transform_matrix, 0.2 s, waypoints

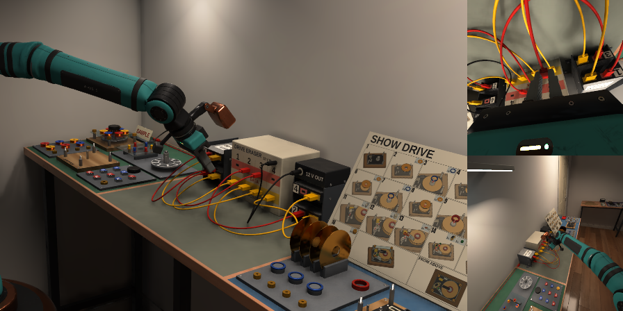R 441 -618 110, 52 -22 -82, 38 92 0, 13. Camera -761 -1619 576, 77 58 -27, 61 -79 3
matrix: -0.760 0.383 0.524 0.441 0.315 0.924 -0.219 -0.618 -0.568 -0.002 -0.823 0.110; gripper: 0.013

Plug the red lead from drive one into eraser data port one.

matrix: -0.788 0.276 0.551 0.491 0.224 0.961 -0.162 -0.631 -0.574 -0.004 -0.819 0.111; gripper: 0.000
